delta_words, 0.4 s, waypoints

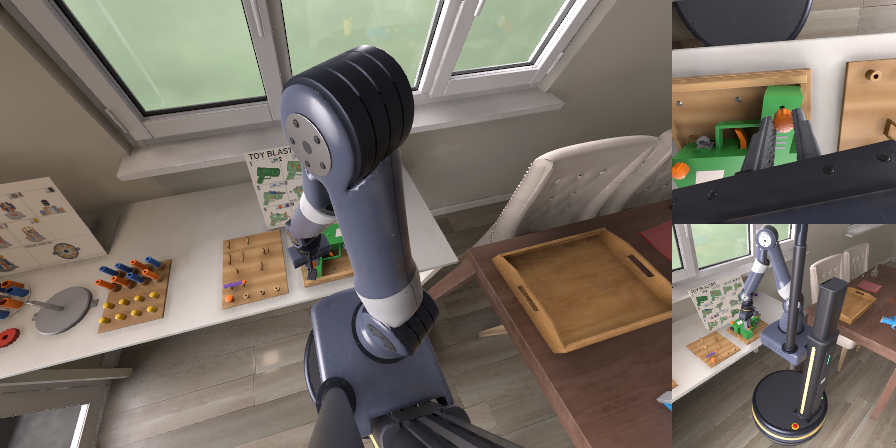R -75 667 269, -1 100 0, -89 -1 -45, 21. Base. Head -13 58. Camera 1519, 0 85 53, 100 0 0

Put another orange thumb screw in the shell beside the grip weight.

R right 1 down 16 cw 1 close 9 B500500500
